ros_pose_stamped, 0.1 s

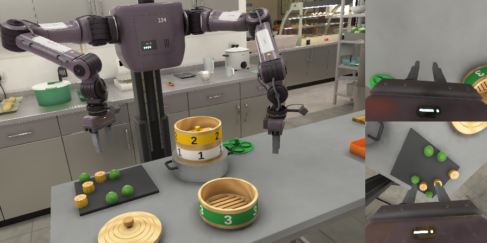R 361 -304 180, 0 0 -100, 64 -77 0, 48. L 567 276 105, 0 0 -100, 71 -71 0, 33. Base. Camera 1375 -390 584, -88 34 -33, 38 92 -8
right_pose: {position: {x: 0.3611, y: -0.3035, z: 0.1801}, orientation: {x: -0.941, y: -0.340, z: -0.001, w: 0.001}}
right_gripper: {position: 0.0481}
left_pose: {position: {x: 0.5667, y: 0.2760, z: 0.1046}, orientation: {x: -0.924, y: -0.382, z: 0.000, w: 0.001}}
left_gripper: {position: 0.0334}
base: {forward: 0.0000, left: 0.0000, turn_left: 0.000}

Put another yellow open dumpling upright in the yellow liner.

right_pose: {position: {x: 0.3551, y: -0.3477, z: 0.1523}, orientation: {x: -0.941, y: -0.340, z: -0.001, w: -0.002}}
left_pose: {position: {x: 0.5667, y: 0.2761, z: 0.1044}, orientation: {x: -0.924, y: -0.382, z: 0.001, w: 0.000}}
